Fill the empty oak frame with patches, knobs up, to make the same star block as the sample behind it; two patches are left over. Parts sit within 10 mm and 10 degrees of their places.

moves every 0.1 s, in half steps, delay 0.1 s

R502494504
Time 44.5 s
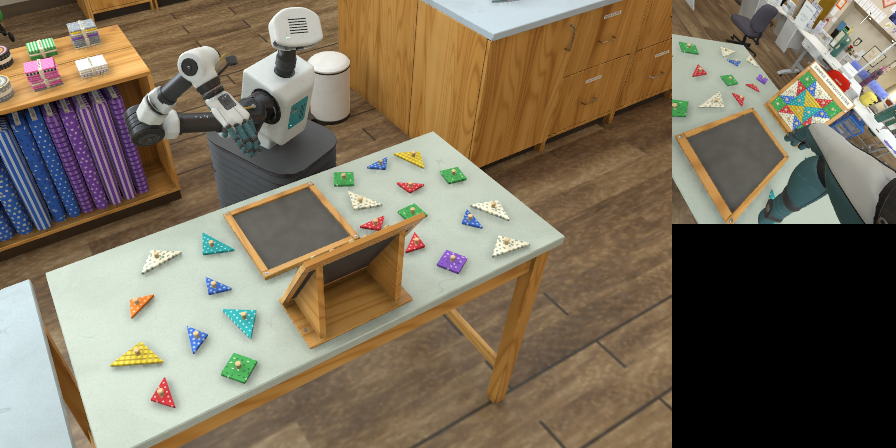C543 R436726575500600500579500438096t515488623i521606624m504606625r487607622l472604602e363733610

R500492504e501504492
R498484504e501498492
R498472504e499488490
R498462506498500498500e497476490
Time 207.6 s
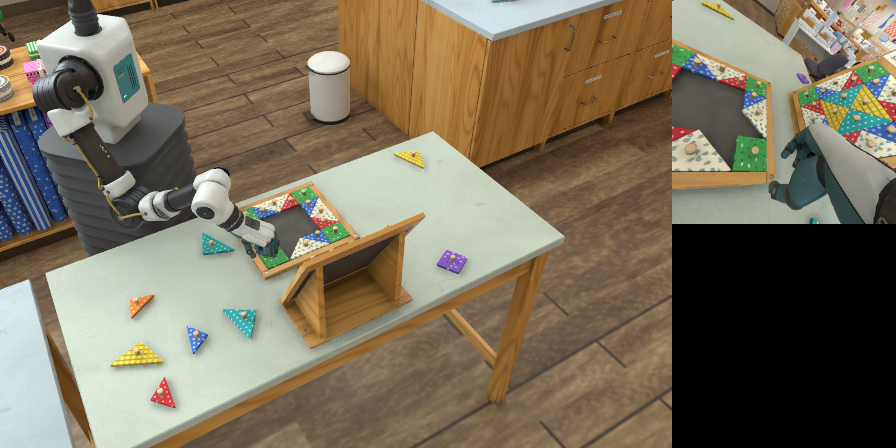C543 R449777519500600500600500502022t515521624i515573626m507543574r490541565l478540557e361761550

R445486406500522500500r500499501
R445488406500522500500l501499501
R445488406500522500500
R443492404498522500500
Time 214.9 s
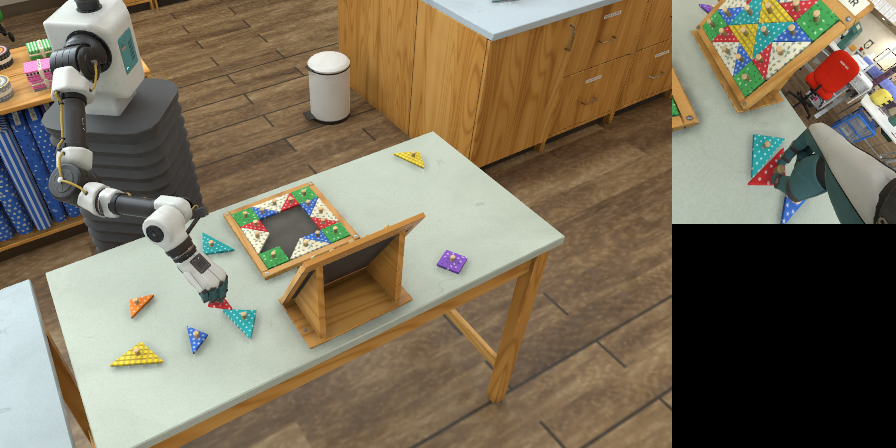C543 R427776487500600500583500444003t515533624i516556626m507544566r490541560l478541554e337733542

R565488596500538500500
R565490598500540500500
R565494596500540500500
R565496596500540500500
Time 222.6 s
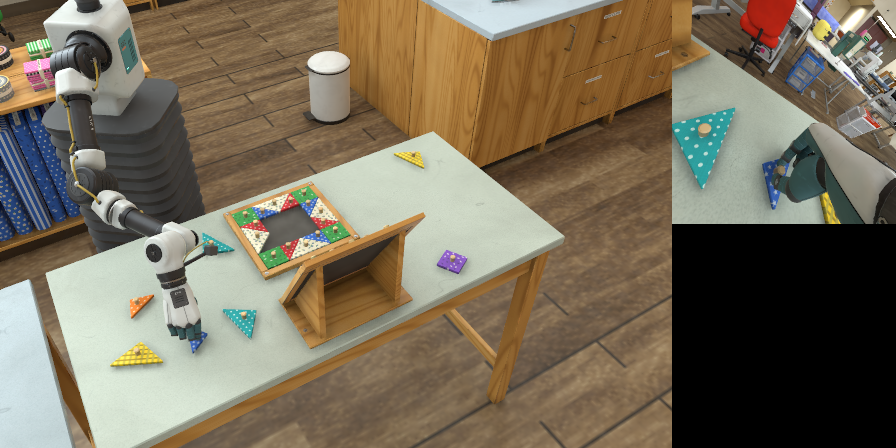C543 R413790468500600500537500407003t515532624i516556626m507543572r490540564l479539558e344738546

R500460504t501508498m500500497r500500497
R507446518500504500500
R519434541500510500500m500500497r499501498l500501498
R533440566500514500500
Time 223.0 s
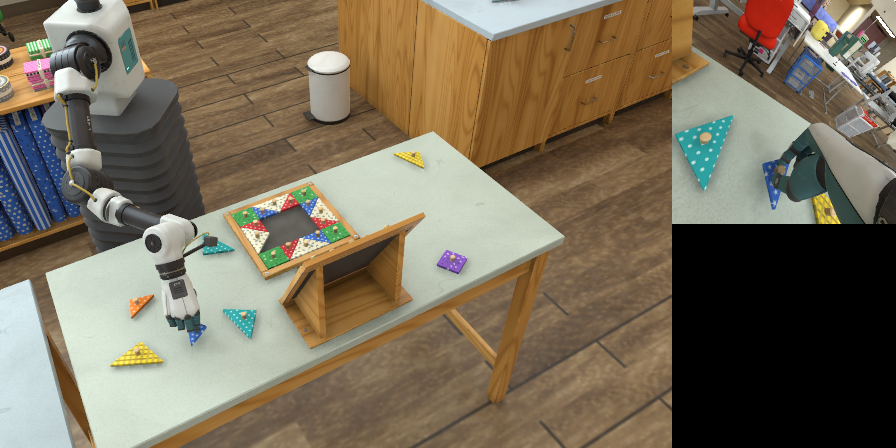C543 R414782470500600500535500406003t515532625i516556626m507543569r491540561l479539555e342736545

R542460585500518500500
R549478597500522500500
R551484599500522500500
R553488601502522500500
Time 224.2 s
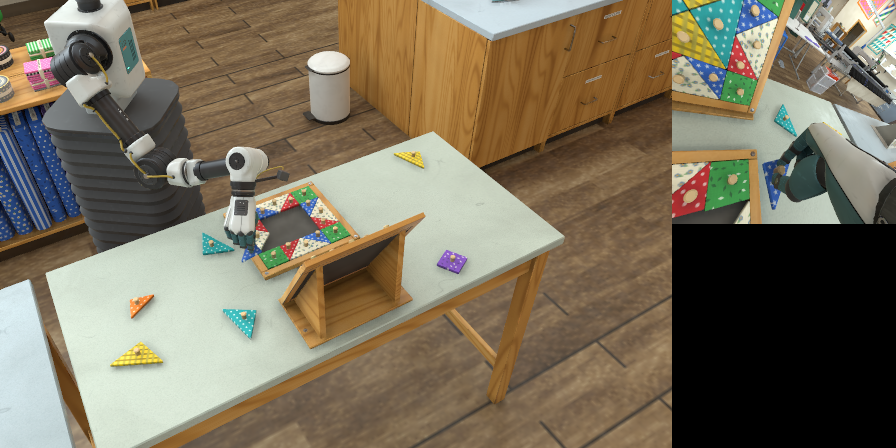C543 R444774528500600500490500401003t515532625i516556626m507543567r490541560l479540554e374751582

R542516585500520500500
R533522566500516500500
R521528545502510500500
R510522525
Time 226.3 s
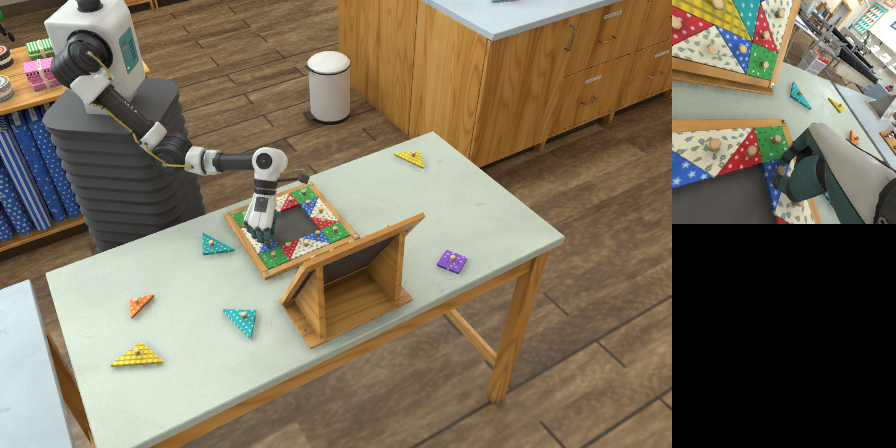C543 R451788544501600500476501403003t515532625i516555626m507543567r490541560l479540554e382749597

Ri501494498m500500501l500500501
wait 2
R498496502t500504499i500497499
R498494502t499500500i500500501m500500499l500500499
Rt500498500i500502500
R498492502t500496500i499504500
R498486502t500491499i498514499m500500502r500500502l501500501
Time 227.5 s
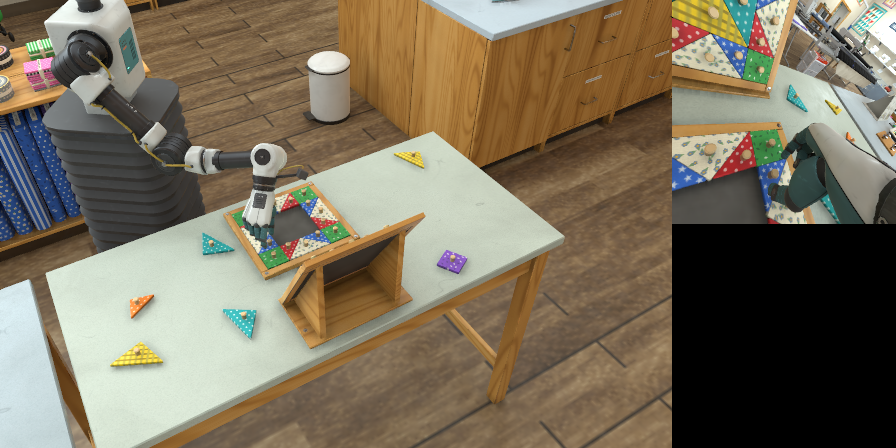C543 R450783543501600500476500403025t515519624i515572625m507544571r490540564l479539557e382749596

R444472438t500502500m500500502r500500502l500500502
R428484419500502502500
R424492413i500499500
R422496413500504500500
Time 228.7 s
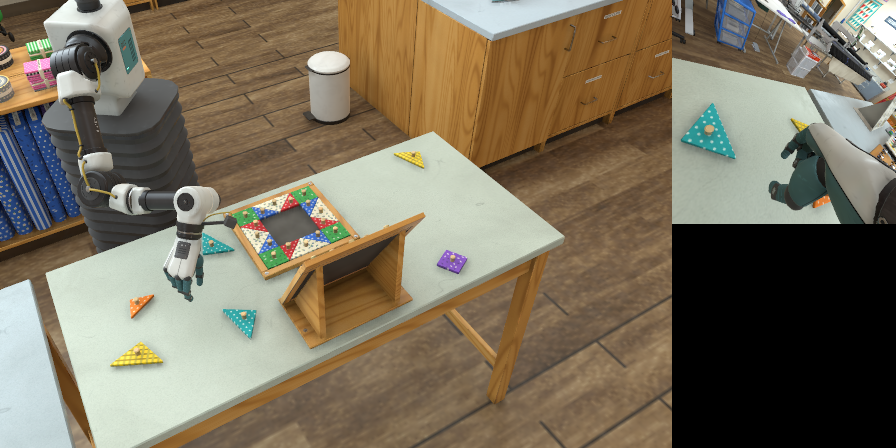C543 R408779491500600500472500404022t515521624i515573626m507543574r490540566l478539559e346746554

R424494413500502500500
R424494413
R424496413500502500500
R428498421498502500500
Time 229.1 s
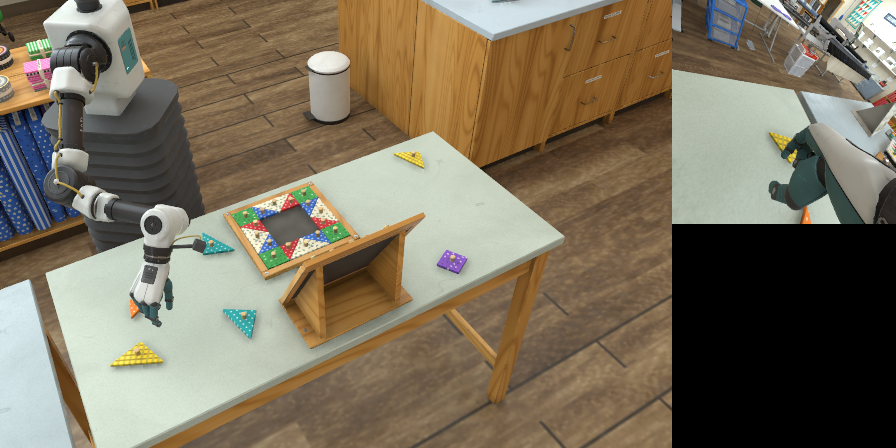C543 R393779472500600501471501404022t515521624i515573626m507543574r490540566l478539559e332734542

R437502430498502500500
R454506449498502500500
R468510466
R483506485
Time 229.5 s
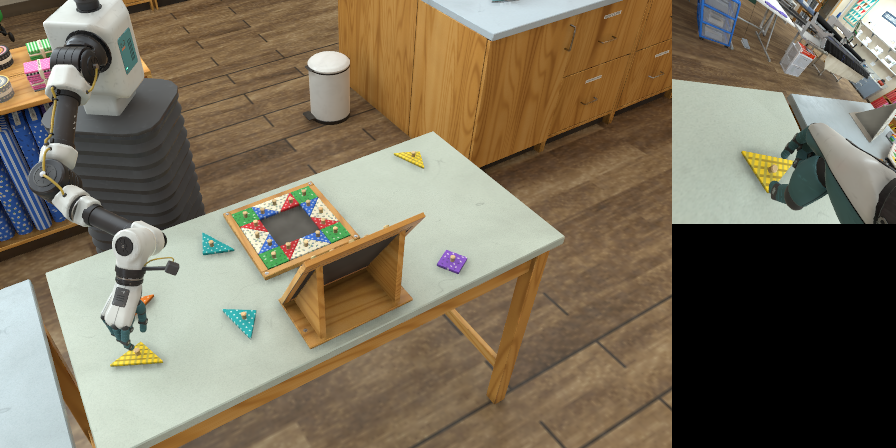C543 R381780458500600500470500405022t515521624i515573626m507543574r490540566l478539559e327726537

R494500496
hold
hold
hold
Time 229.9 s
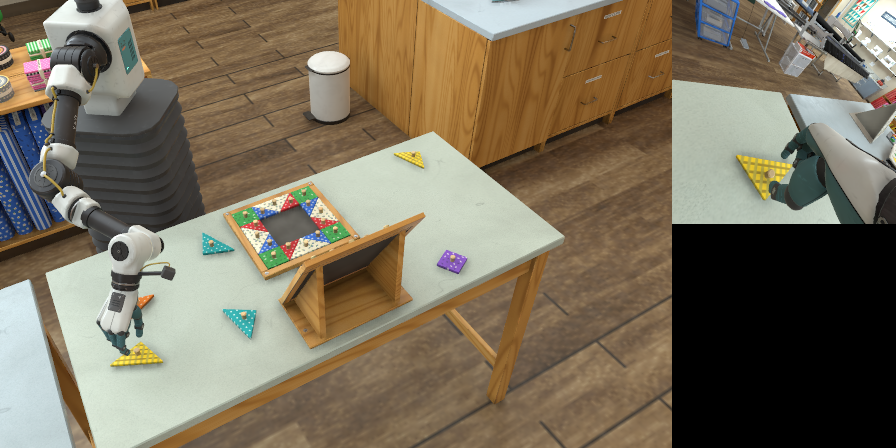C543 R380781457500600500470500405022t515521624i515573626m507543574r490540566l478539559e328726537

hold
hold
hold
R498496506
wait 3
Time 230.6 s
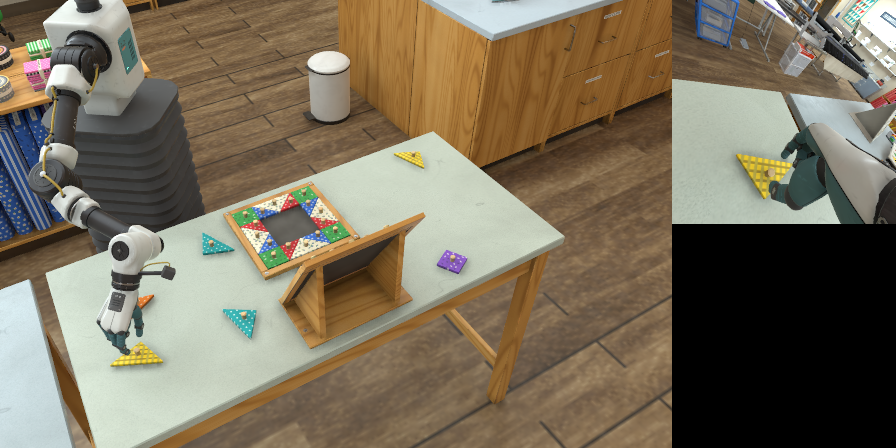C543 R380781457500600500469500405022t515521624i515573626m507543574r490540566l478539559e327726537

R500512502t500505500i500494500
R500530502
R498536504i500494500
R498528504500502500500t500504500i500494500
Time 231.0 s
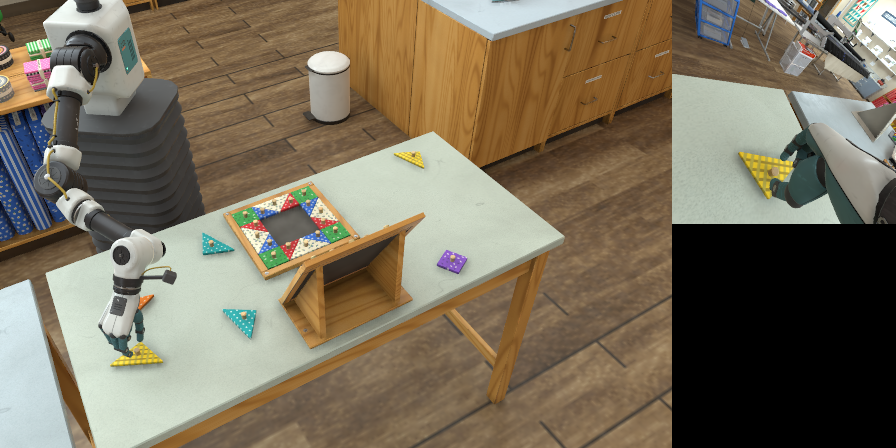C543 R380786457500600500469500405016t515525624i515568626m507543574r490540566l478539559e329729539

R498516504t500504500i500494500
R500508504500500500500t500504500i501494500
R498500502t500504500i501494500
Rt500504500i501494500
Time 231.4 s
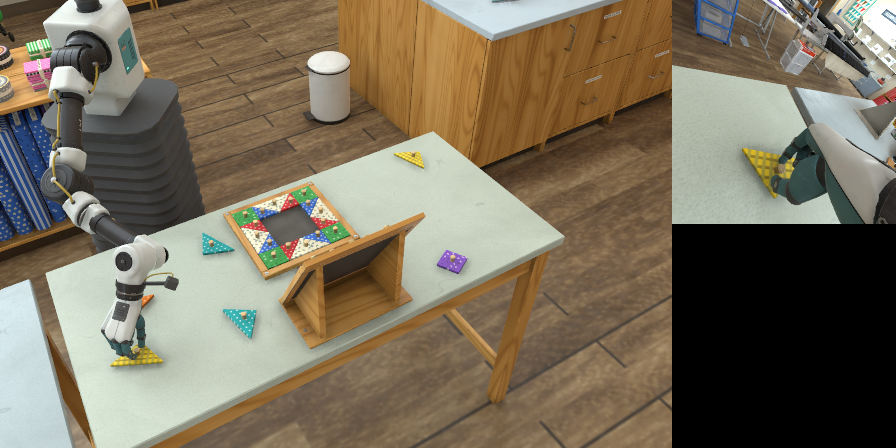C543 R380790457500600500469500405008t515529624i516561626m507543574r490540566l478539559e332732541

Rt500504500i501494500
Rt500504500i501493500
Rt500502499i500496498
R500494504t500506498i501493497m500500498r500501498l501500499
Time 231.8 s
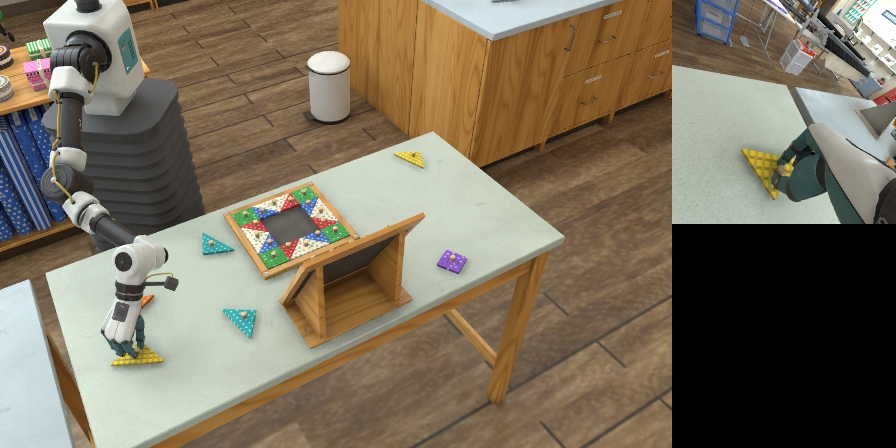C543 R380790457500600500469500405004t515532625i516557627m507543574r490540566l478539559e332732541

R500488504m500500497r500500497l501500497
R500476504t500508498i501493498m500500497
R498460504m500500497r500500497
R509444515500498500500m500500497r500500497l500501498
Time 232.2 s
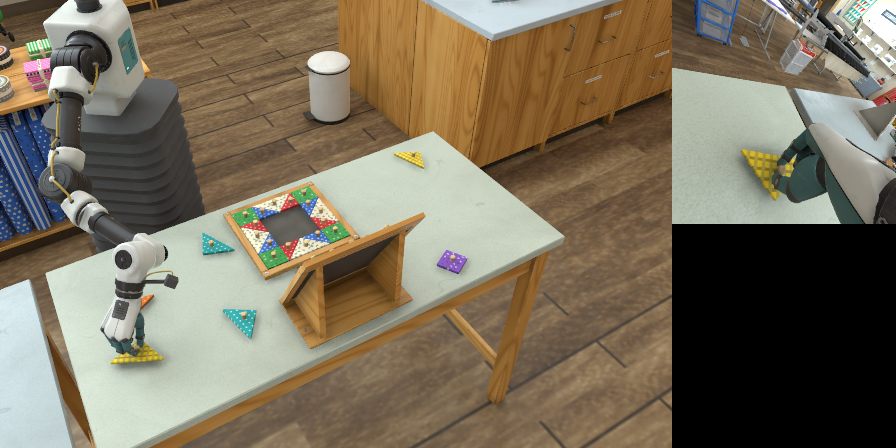C543 R380787457500600500469500405003t515532624i516556626m507544571r490540563l479539556e331731540

R529436536500496500500
R548444557500494500500t501507499m500500497r500501498l500501498
R563460572500490500500
R572476581500490500500
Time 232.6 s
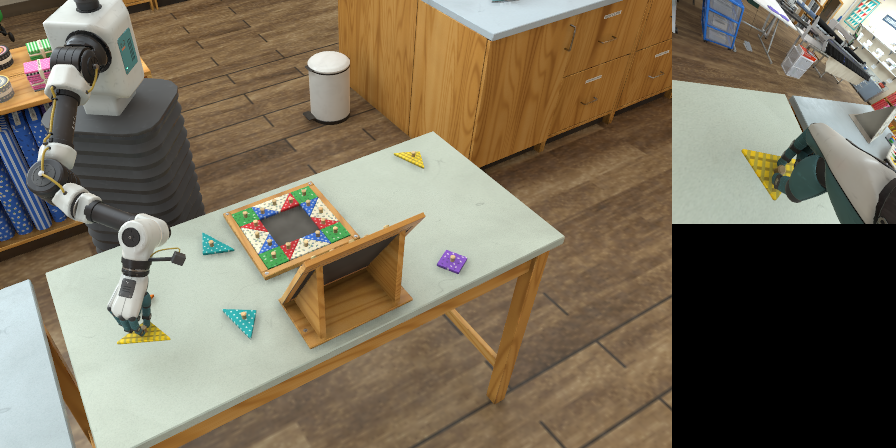C543 R387776465500600500472500404003t515532625i516556626m507544567r490541560l478540554e327726537

R574484585500490500500
R574488583500490500500
R574488581502488500500
R574490583502488500500
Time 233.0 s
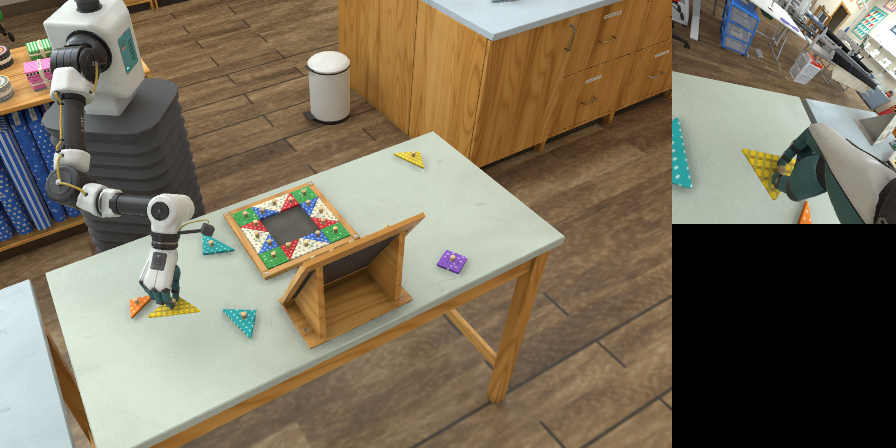C543 R402774482500600500479500402003t515532625i516556626m507544567r490541560l478540554e333735543

R574490583500490500500
R574492583500490500500
R574494583500490500500
R572496581500488500500
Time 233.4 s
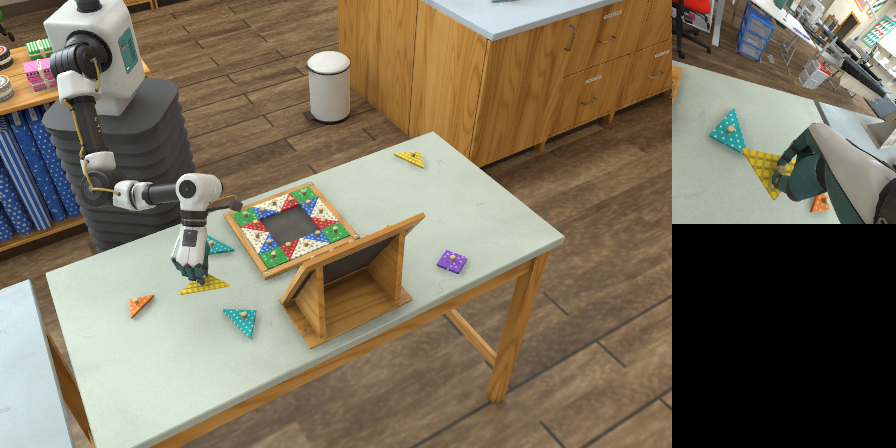C543 R418772499500600500487500401003t515532625i516556626m507544567r490541560l478540554e347746555

R572498581500488500500
R574500583500490500500
R574500583500490500500
R574500583500490500500
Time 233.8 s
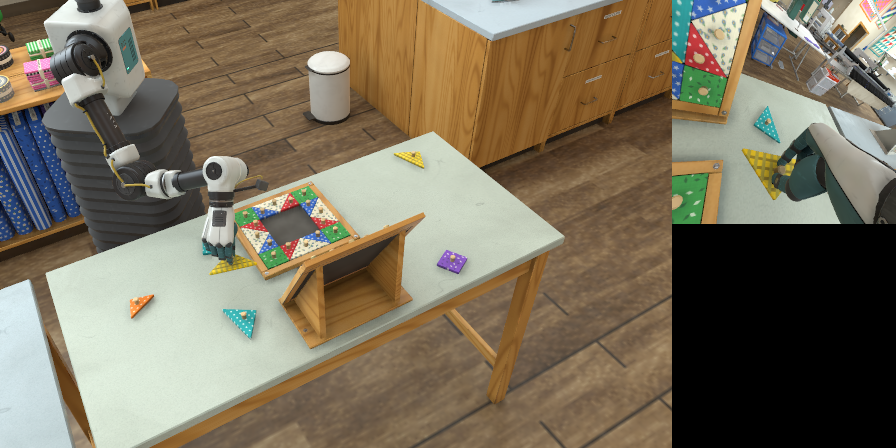C543 R433772516500600500495500400003t515532625i516556626m507544567r490541560l478540554e362751570

R572502583500488498500
R572504583500488498500
R570506581500490500500
R572504581500490500500
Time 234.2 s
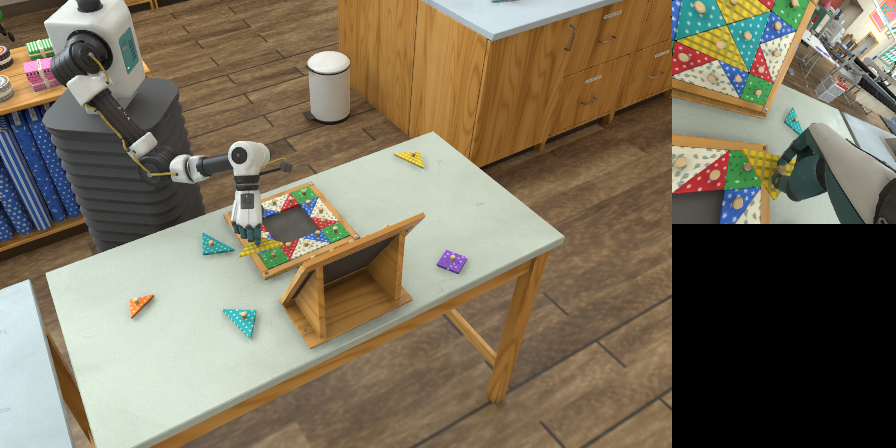C543 R448774533500600500503500400003t515532625i516556626m507544567r490541560l478540554e375751585

R572506581500490498500
R568510580500490498500
R561514572500490500500
R548520557500492500500
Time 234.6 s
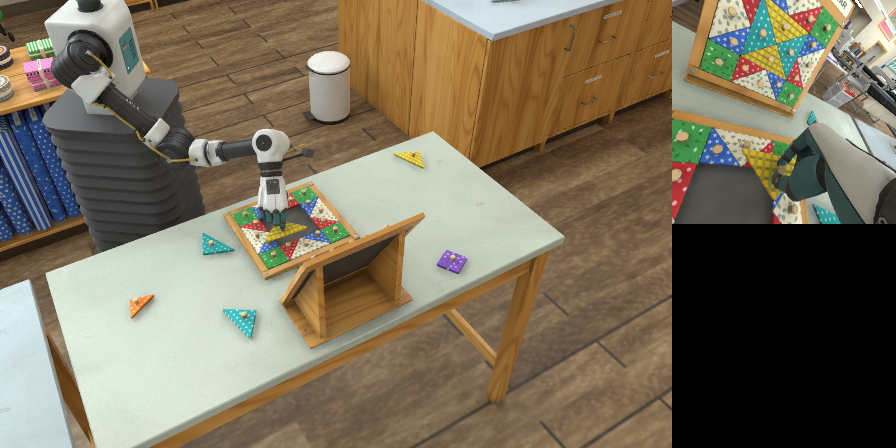C543 R462776550500600500510500401003t515532625i516556626m507544567r490541560l478540554e385747599

R533524540
R515520521500498498500
R505510510
hold
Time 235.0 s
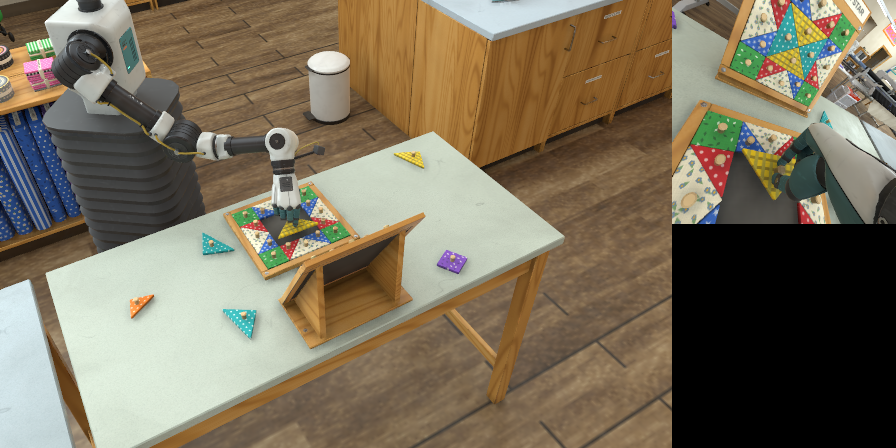C543 R469781557500600500513500401003t515532625i516556626m507544567r490541560l478540554e389744604

hold
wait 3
R496496500
hold
hold
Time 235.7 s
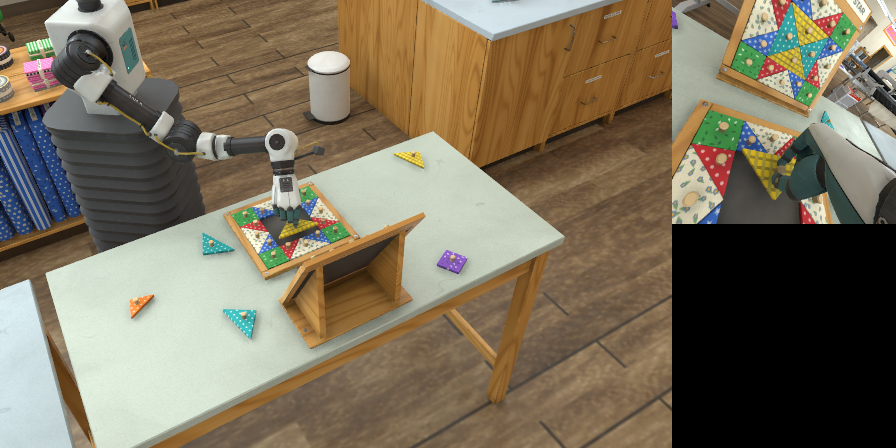C543 R469781557500600500513500401003t515532625i516556626m507544567r490541560l478540554e388745605

hold
R498508502
R498520500500498500500
R498526500
R500520502
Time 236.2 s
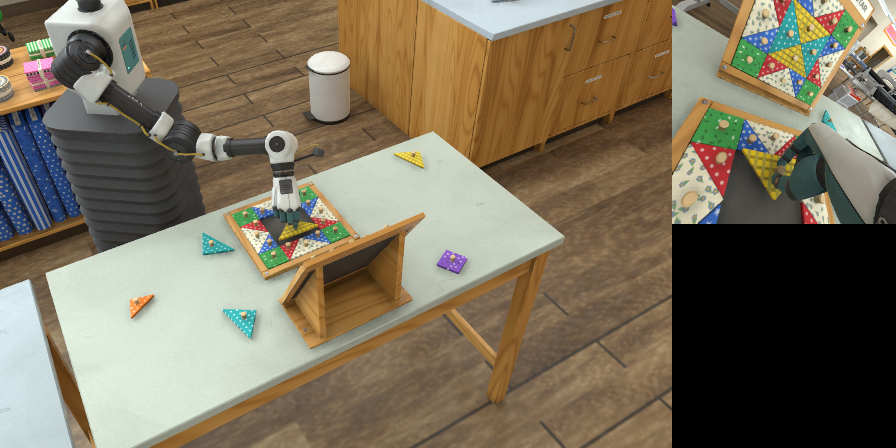C543 R468784557500600500514500401003t515532625i516556626m507544567r490541560l478540554e388745604

R500512502
R500506500
R500500498
R502498496
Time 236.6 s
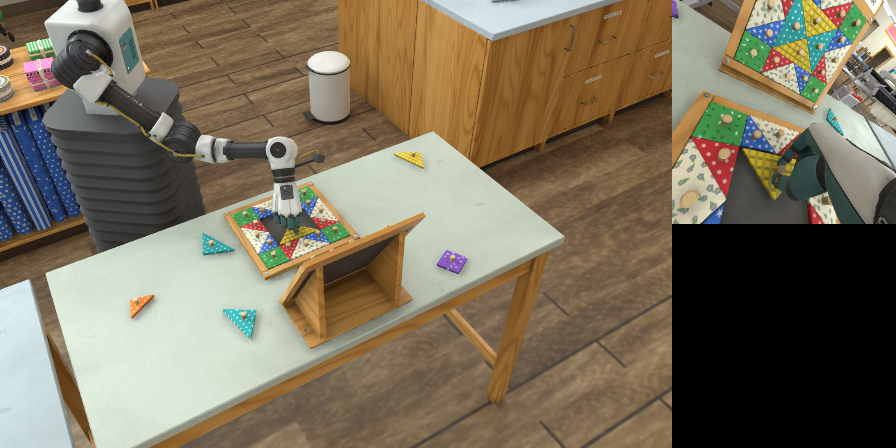C543 R469788557500600500514500401003t515532625i516556626m507544567r490541560l478540554e388745604

hold
hold
hold
Rt501504499i501497499
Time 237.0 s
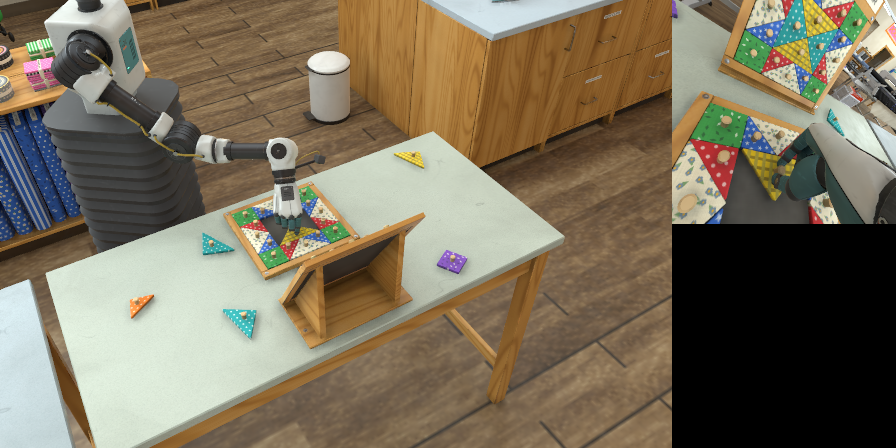C543 R469788556500600500514500401003t515532625i516556626m507544567r490541560l478540554e388745604

Rt499500500i500501500
R498494500t500498500i500502500
R498492502t500496500i499504500
R498486502t501491499i499512499m500500502r500500502l500500501
R498480502t501487499i499515500m500499503r500499503l500499503
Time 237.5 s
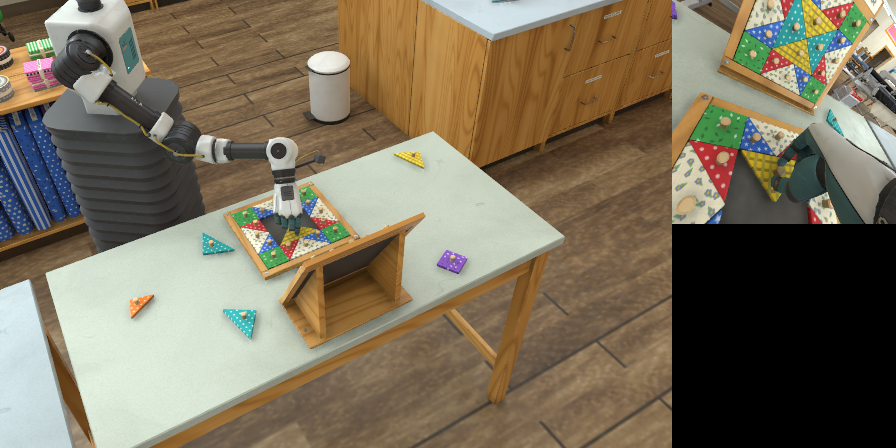C543 R469787556500600500514500401008t515528625i516558626m507544567r490541560l478540554e388745604

R496468498t500493500m500498504r500499504l500499504
R493458490500498500500t500498500m500499504r500499503l501499504
R481456463500494500500m499501504r500500502
R469460434500488500500r500500502
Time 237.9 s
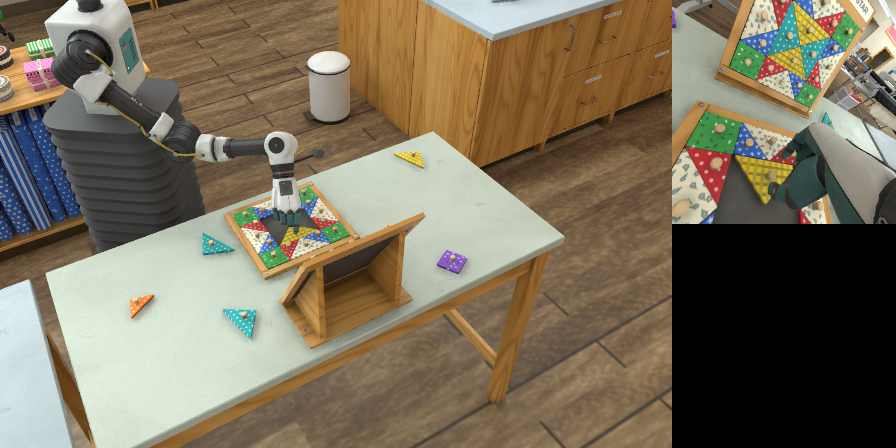C543 R468781554500600500515500401023t515520625i515572626m507542571r490540564l479539558e388745603

R460472413500486500500m500501502l500500501
R460480407500484500500
R457486403500484500500
R457488403500484500500
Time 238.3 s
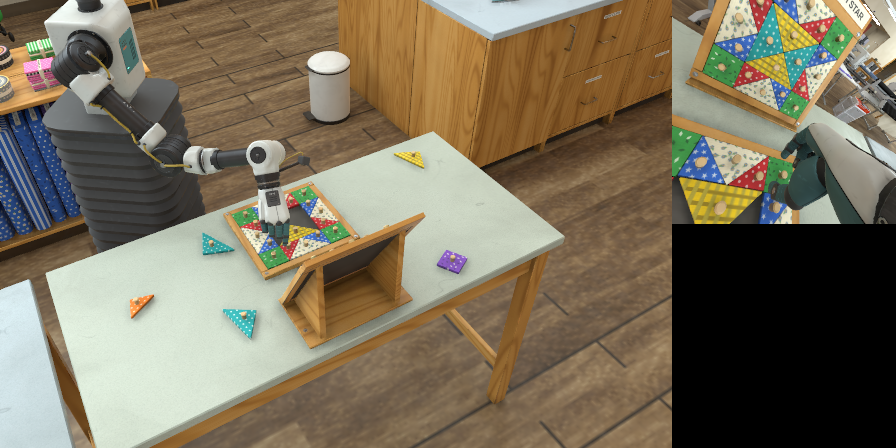C543 R461776535500600500525500403023t515520624i515573626m506543574r490540566l479539559e383747591

R457492403498484500500
R457494405498482500500
R457498405500482500500
R457500403500484500500
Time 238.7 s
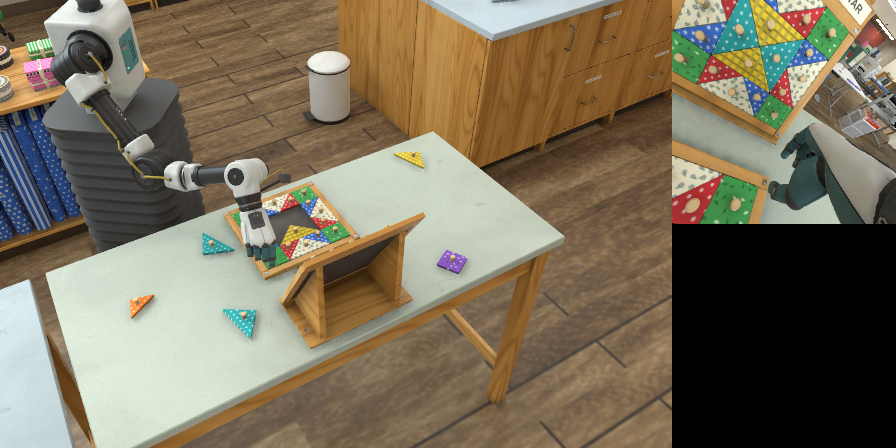C543 R453776515500600500537500407023t515520624i515573626m507543574r490540566l479539559e375747575

R457502401500484500500
R460504407500484498500
R460508413498486498500
R465512422498488498500
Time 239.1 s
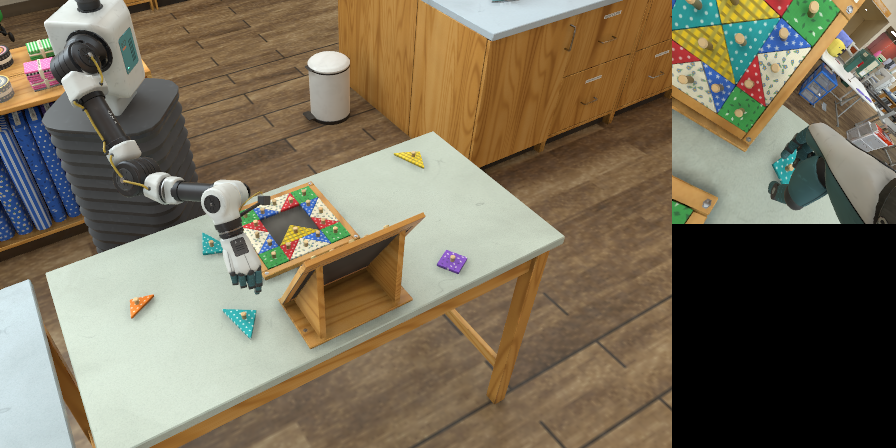C543 R445777494500600501548501412023t515520624i515573626m507543574r490540566l479539559e367742562

R472514444500490500500
R481514463500494500500
R491508485
R496500496
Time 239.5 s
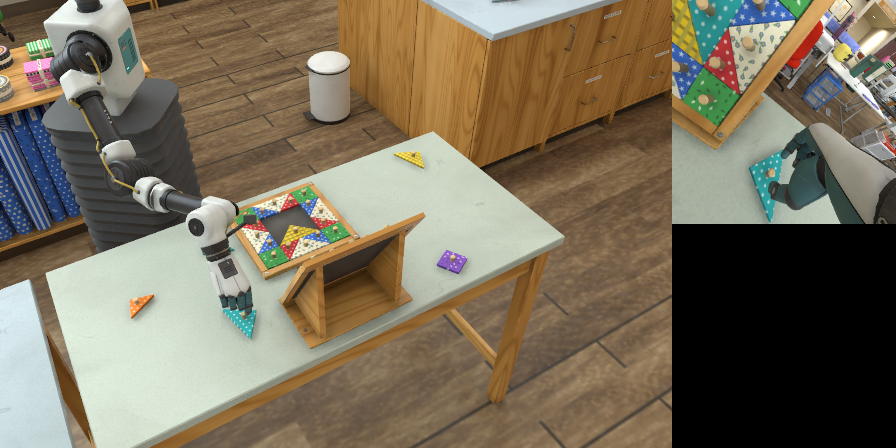C543 R440781482500600501553501415023t515520624i515573626m507543574r490540566l479539559e365737555

hold
hold
R498512504t500505500i500494500
R498530504
R498536504t500505500i500493500
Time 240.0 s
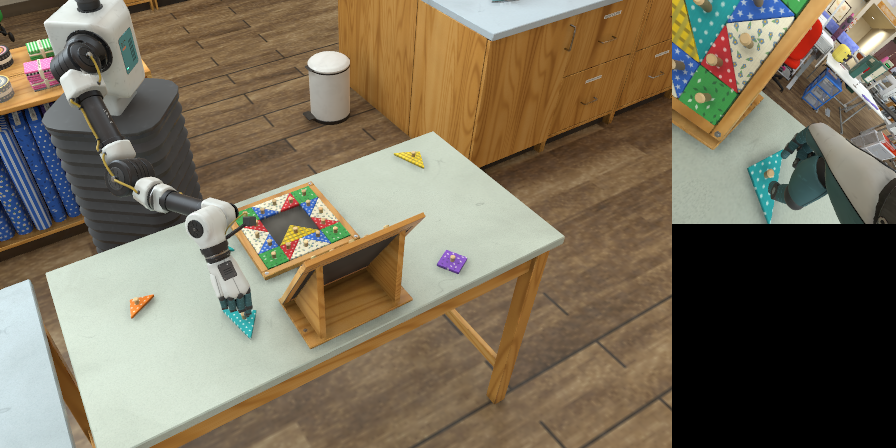C543 R440782482500600500553500415021t516521624i515572626m507543574r490540566l479539559e365737556

R498528504t499505500i500493500
R498516504t499504500i500493500
R498508502t500504500i501493500
R498500502t500505500i501493500
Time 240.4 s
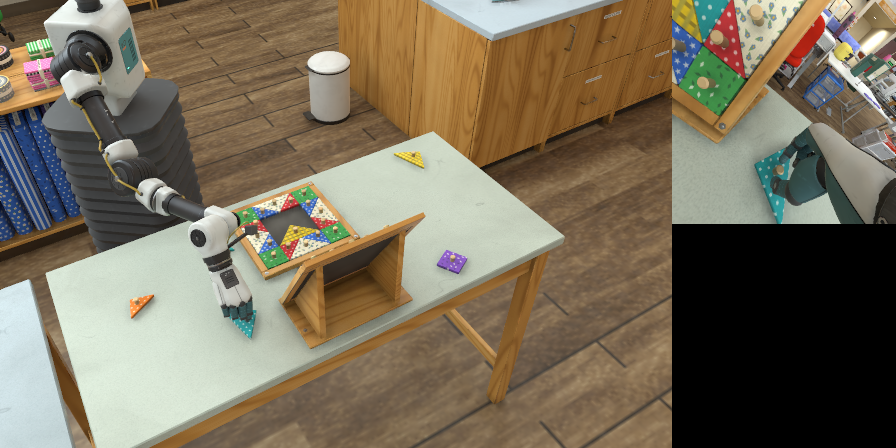C543 R440789482500600501553501415010t515528625i515563626m507543574r490540566l479539559e367738557

Rt500505500i501493500
Rt500505500i501493500
Rt500502499i500495498
Rt500506498i501492497m500500498r500501498l500500498
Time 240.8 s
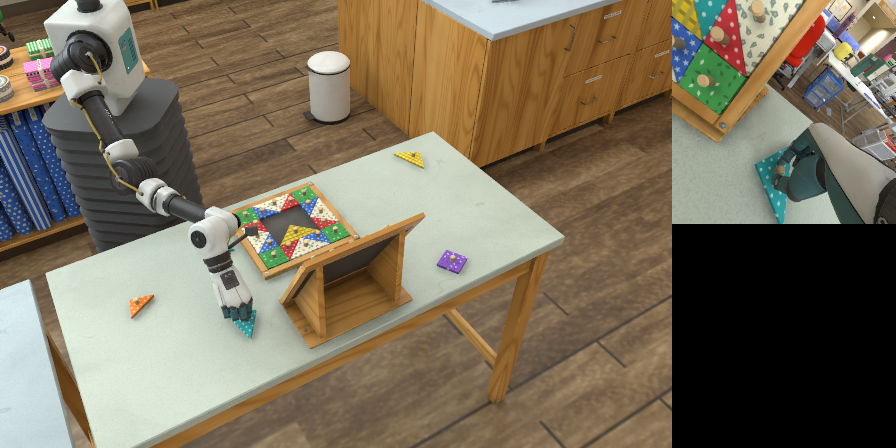C543 R440790482500600500553500415004t515532625i516557627m507543574r490540566l479539559e367738557

R496494502t501507498i501494497m500500497r500500497l501500497
R496488502t501508498i501497498m500500497
R498474504i500497498m500500497r500500497l501501497
R498458506i500497498m500500497r500500497
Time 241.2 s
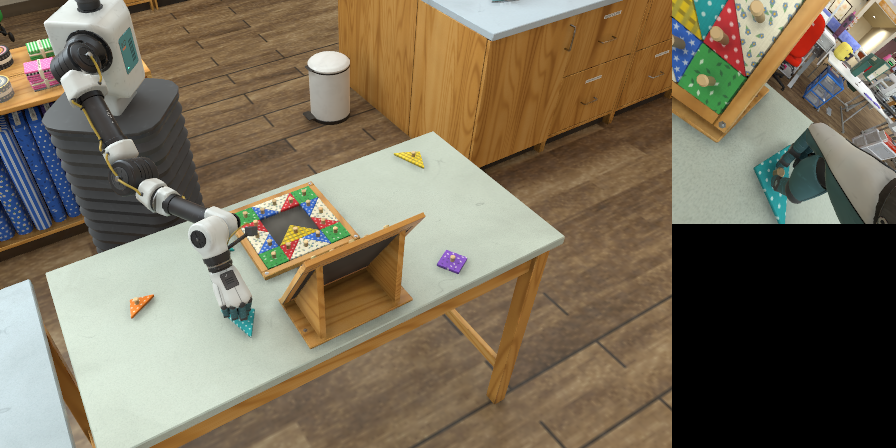C543 R440789482500600500553501415004t515529625i517553626m507543571r490540563l479539557e367738557

R502444522
R507436548498502500500i500498498m500500497r500501498l500501498
R515442577498506500500
R521460601500508500500
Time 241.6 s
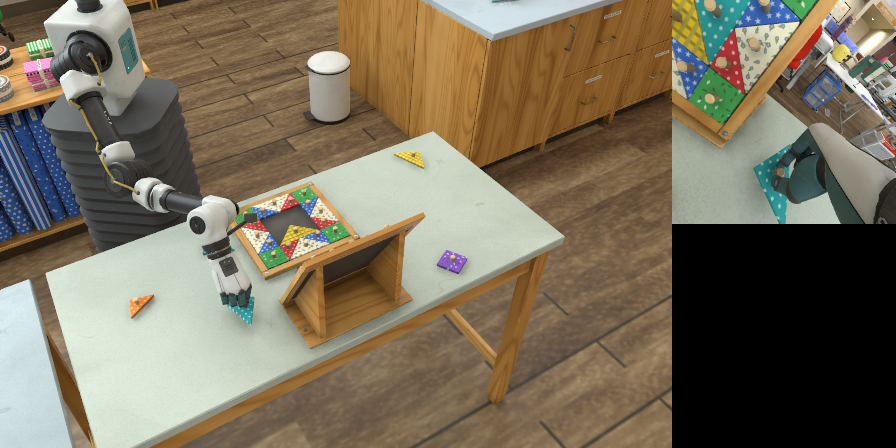C543 R441780486500600500552500415004t515529625i516553626m507544568r490540560l479540554e363739556

R522478613502508500500
R522486615502508500500
R524490615500510500500
R524494615500510502500
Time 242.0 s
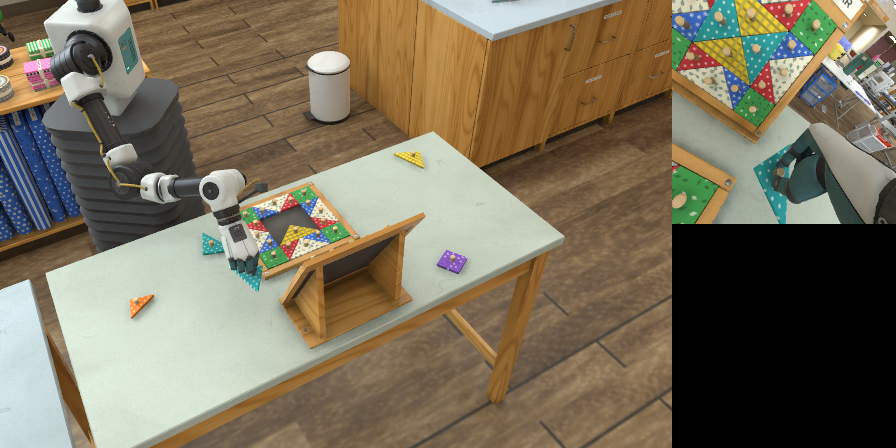C543 R445774508501600499547499412004t515529625i516553626m507544566r490541560l479541553e363747565

R524498615500508502500
R524500615502508500500
R522504615502508500500
R522504615500510500500
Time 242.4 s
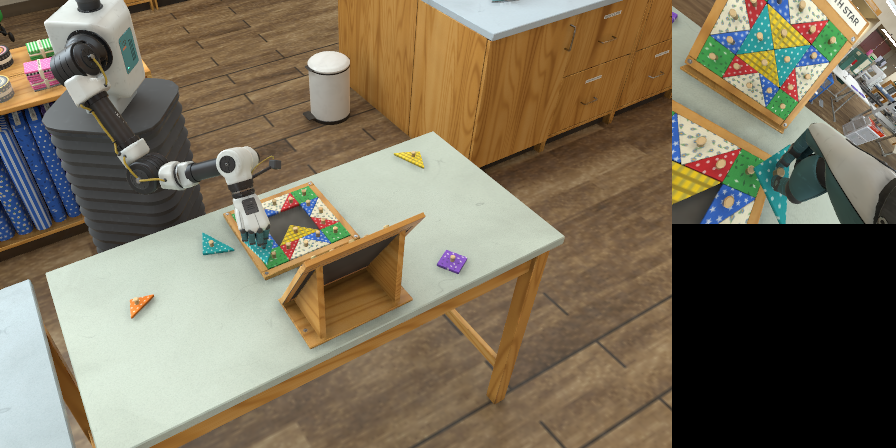C543 R450774531500600499541500409004t515529625i516553626m507544566r490541560l479541553e369754582

R521510607500508500500
R521516597500508500500
R515524577500506500500t502509498m500501500r499501499
R510526551500504500500
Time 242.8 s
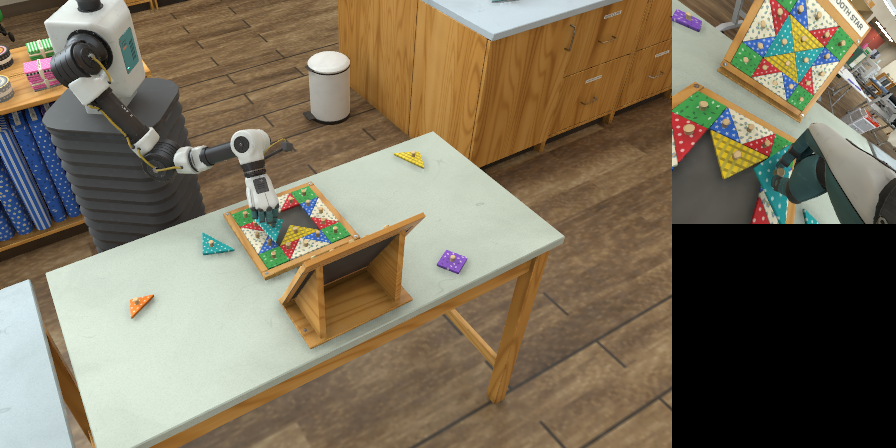C543 R454777553500600500535499406004t515529625i516553626m507544566r490541560l479541553e374756601

R504522530
R501510512
hold
hold
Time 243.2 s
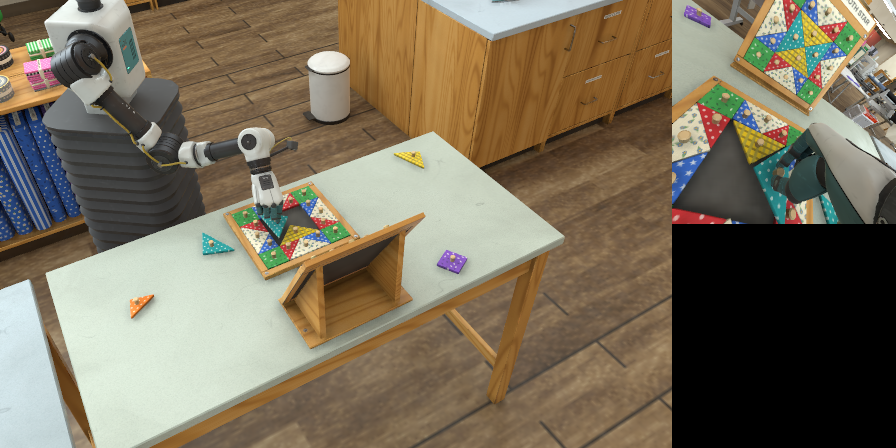C543 R456781561500600499533499406005t515529625i516553626m507544566r490542559l479541553e374757607

hold
R500508500500504500500
R500520498500508500500
R500524498
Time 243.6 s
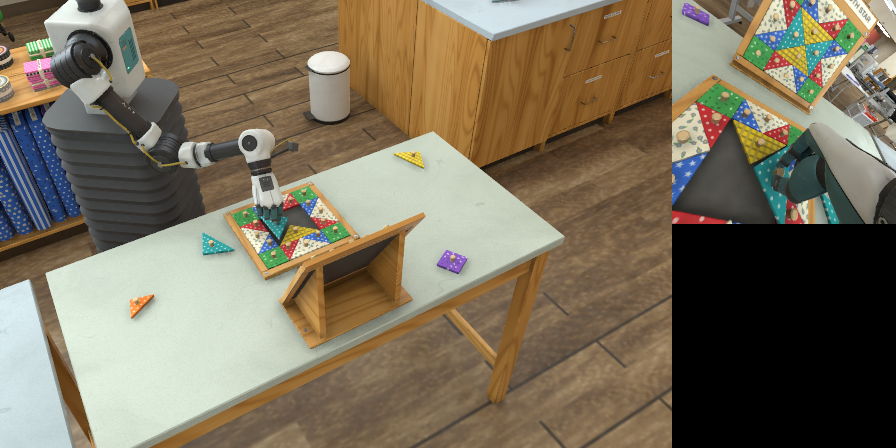C543 R456783560500600500532500405005t515529625i516553626m507544566r490542559l479541553e374757607

R498518500
R498512500
R498506500
R498502496
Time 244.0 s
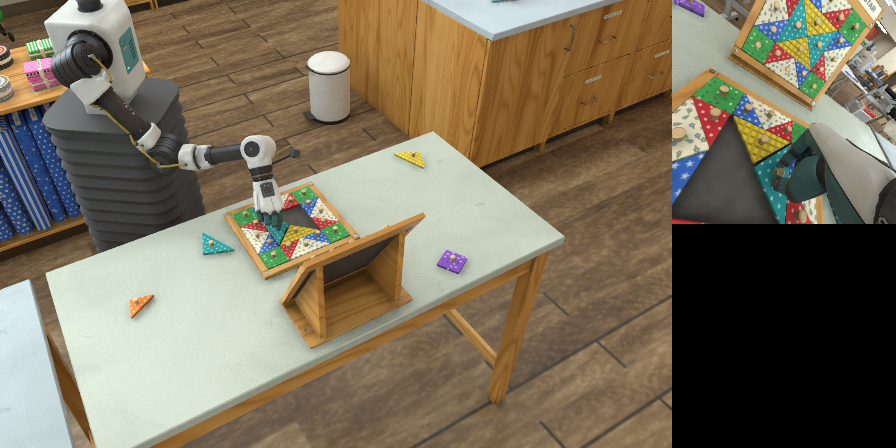C543 R456787560500600500530500405005t515529625i516553626m507544566r490542559l479541553e373757607

R498498494
R498498496
hold
hold
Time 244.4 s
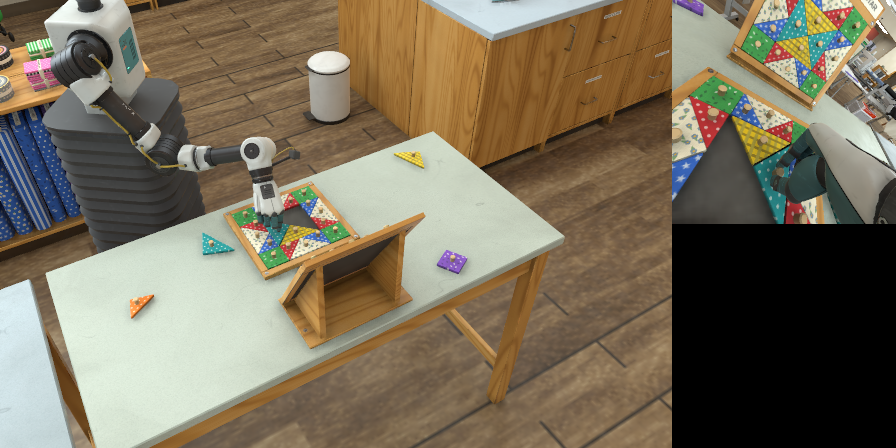C543 R456788559500600500530500405005t516529625i516553626m507544566r490542559l479541553e373757606

Rt501507498i500499499
R498496500t500502499i500499500
R498494500t500499500i500501500
R498492500t500497500i500504501
R498486502500500500500t500496500i499506501
R498480502t499486499i498524499m500499503r500499503l500500502
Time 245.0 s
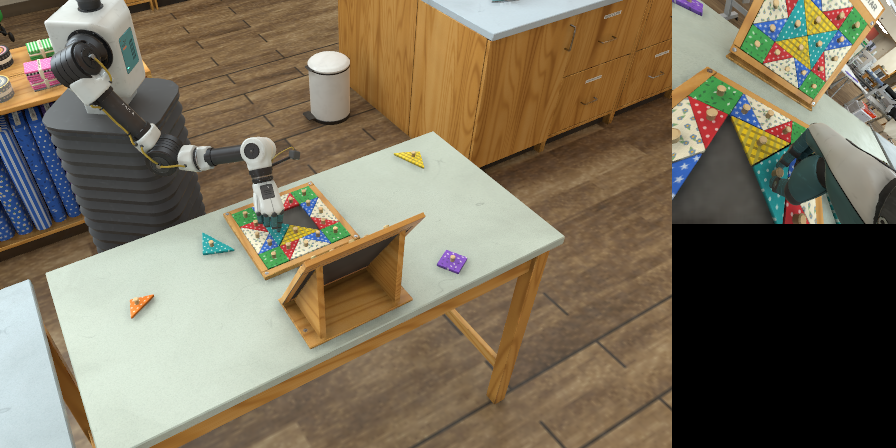C543 R456787558500600500530500405007t516526625i517553626m507544566r490542559l479541553e373757606

R494466502500498500500t499488499i498524499m500499505r500499505l500500503
R484456499500494500500t499495500i499517499m500500506
R453456491500482500500t500504500i500503499m500500504r500499504
R421466483500472500500t500506500m500500503r500500502l500500502
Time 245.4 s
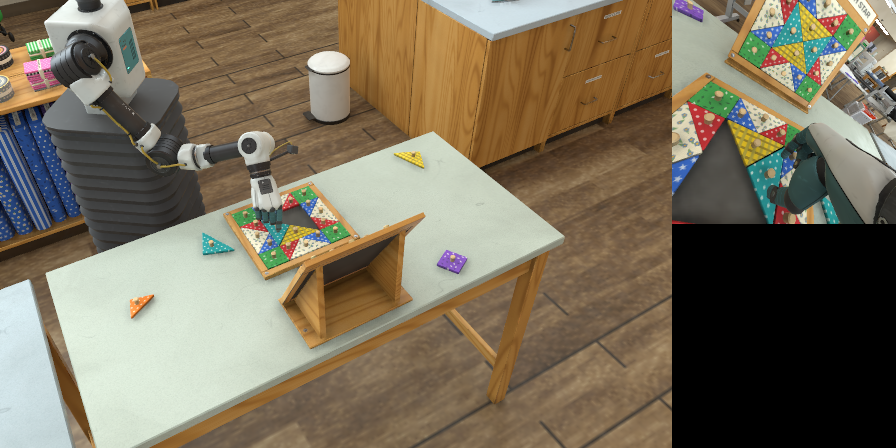C543 R455782558500600500532500405030t515515624i515575626m507543571r490541563l478541556e373757605

R400478479500464500500r500500502
R394486475500462500500
R392494475500460500500l500499501
R396498477500460500500
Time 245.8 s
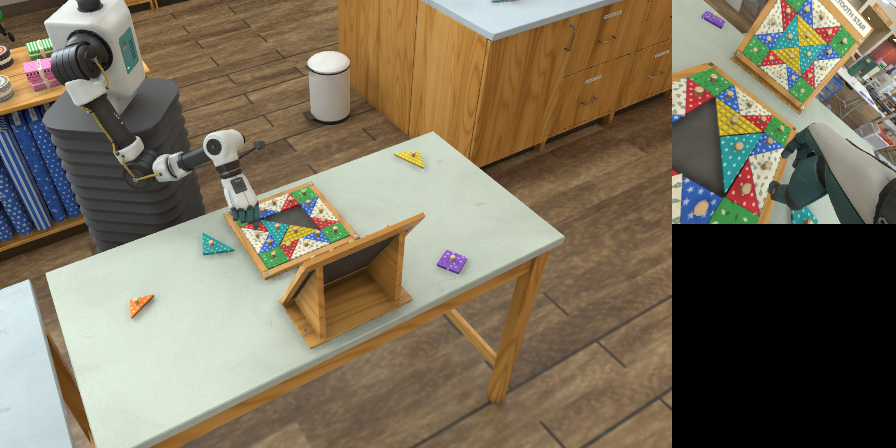C543 R436777553500600500553500415023t515521624i515573625m507543574r490540566l478541558e354765595

R406502480500464500500
R415508482500468500500l501499501
R435514488502476502500
R455518493502482502500
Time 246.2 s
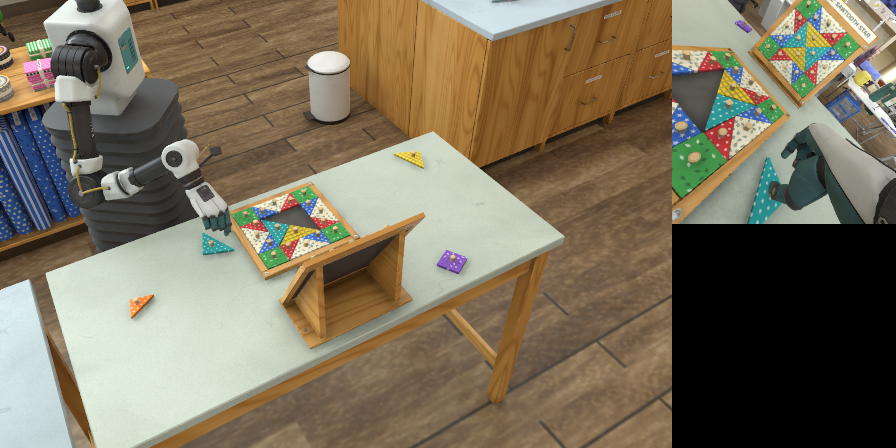C543 R416778548501600499573499432023t515521624i515573625m507543574r490540566l478540559e323760571

R480512499
R494504502500496500500
R502498502
hold
